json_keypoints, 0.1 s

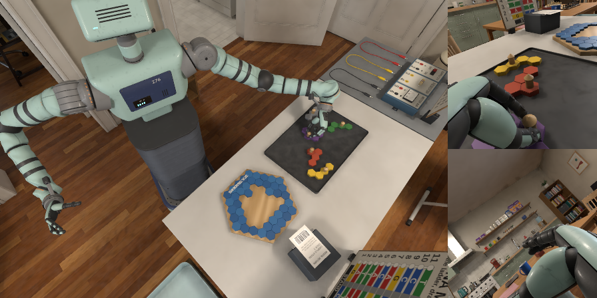R 336 -421 147, 58 80 13, 77 -59 22, 81, tips 13 -10 103, 18 89 104, 3 90 105. L 425 561 29, -9 -58 -81, -99 14 0, 5, tips 13 -26 105, 13 -51 106, 5 -37 62. Base. Camera 795 -47 930, -47 22 -85, 48 87 -4
{"right": {"points": [265.9, -517.1, 131.7, 296.8, -390.8, 135.9, 374.5, -450.6, 158.4], "thumb": [12.6, -10.3, 103.3], "index": [17.8, 89.0, 104.3], "middle": [3.4, 89.6, 105.3]}, "left": {"points": [435.7, 631.1, 126.1, 412.8, 563.1, 29.1, 437.6, 559.5, 29.0], "thumb": [12.7, -26.2, 104.6], "index": [12.9, -51.2, 105.7], "middle": [5.3, -36.6, 62.2]}, "base": [0.0, 0.0, 0.000]}

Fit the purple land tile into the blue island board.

{"right": {"points": [265.9, -517.2, 131.5, 296.8, -390.8, 135.8, 374.5, -450.7, 158.3]}, "left": {"points": [435.9, 631.0, 126.8, 415.7, 562.3, 30.0, 435.5, 559.5, 29.9], "thumb": [13.2, -33.0, 102.5], "index": [14.0, -45.0, 103.2], "middle": [5.3, -36.6, 59.2]}, "base": [0.0, -0.2, 0.000]}
